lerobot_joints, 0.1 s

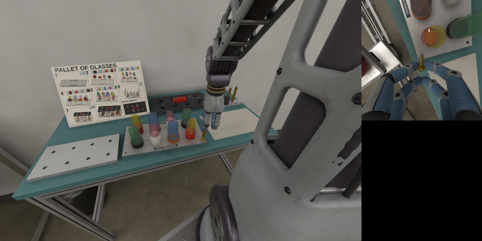R joints 29 -1 134 0 46 5, 589 -160 108, 0 0 -100, 83 -55 0, 8, tips 19 -12 145, 18 11 145, -18 5 146, -18 -5 146. Torso joints 369. Base. Camera 300 146 467, 66 -39 -64, -51 -86 0
{"j1.pos": 28.7, "j2.pos": -1.0, "j3.pos": 134.5, "j4.pos": -0.2, "j5.pos": 46.4, "j6.pos": 5.2, "grip.pos": 6, "thumb_x.pos": 18.9, "thumb_y.pos": -12.2, "thumb_z.pos": 145.0, "index_x.pos": 18.4, "index_y.pos": 11.4, "index_z.pos": 144.9, "middle_x.pos": -18.4, "middle_y.pos": 5.0, "middle_z.pos": 146.1, "ring_x.pos": -18.4, "ring_y.pos": -4.9, "ring_z.pos": 146.0, "t1.pos": 368.8, "forward.pos": 0.0, "left.pos": 0.0, "turn_left.pos": 0.0}

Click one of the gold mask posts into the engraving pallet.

{"j1.pos": 28.8, "j2.pos": -1.2, "j3.pos": 134.3, "j4.pos": -0.1, "j5.pos": 46.8, "j6.pos": 4.9, "grip.pos": 6, "thumb_x.pos": 19.0, "thumb_y.pos": -12.6, "thumb_z.pos": 144.5, "index_x.pos": 18.4, "index_y.pos": 11.4, "index_z.pos": 143.9, "middle_x.pos": -18.4, "middle_y.pos": 6.0, "middle_z.pos": 146.1, "ring_x.pos": -18.4, "ring_y.pos": -5.9, "ring_z.pos": 146.0, "t1.pos": 368.8, "forward.pos": 0.0, "left.pos": 0.0, "turn_left.pos": 0.0}
